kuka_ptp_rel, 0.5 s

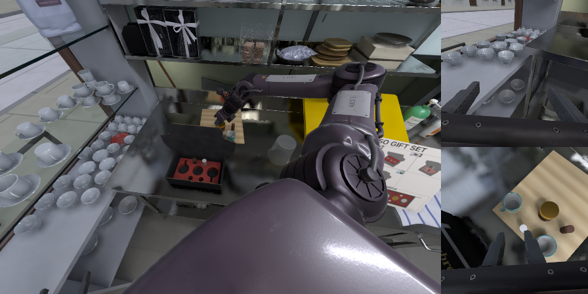R joints 108 80 -125 99 -44 -5 -79, 544 -433 1052, 49 5 -87, 10 -100 -1, 30. L joints -40 57 -13 94 20 25 -135, 407 372 909, 90 -33 -29, -35 -94 -4, 110. Torso joints 873. Base. Head -42 52. Camera 109 -51 1577, 46 -41 -79, -67 -74 0

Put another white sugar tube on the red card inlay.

R: PTP_REL {A1 -25.03, A2 -4.57, A3 3.70, A4 -11.96, A5 29.86, A6 4.81, A7 -8.59}
L: PTP_REL {A1 0.22, A2 0.04, A3 -0.32, A4 -0.18, A5 0.18, A6 0.05, A7 0.10}
